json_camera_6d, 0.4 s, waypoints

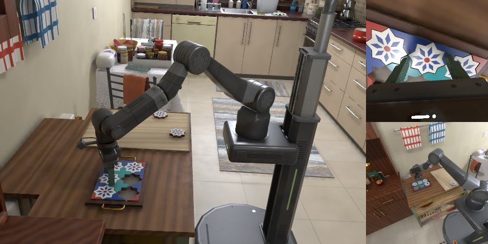R -272 196 1270, -3 89 45, -39 -42 82, 75. Base. Camera 787, 5 -90 -44
{"arm": {"position": [-0.272, 0.196, 1.270], "rotation": [-0.921, 0.145, -0.361, -0.388, -0.424, 0.818], "gripper": 0.075}, "base": [0.000, 0.000, 0.000]}

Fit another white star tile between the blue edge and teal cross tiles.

{"arm": {"position": [-0.234, 0.116, 1.381], "rotation": [-0.931, 0.125, -0.344, -0.363, -0.429, 0.827], "gripper": 0.075}, "base": [0.000, 0.000, 0.000]}
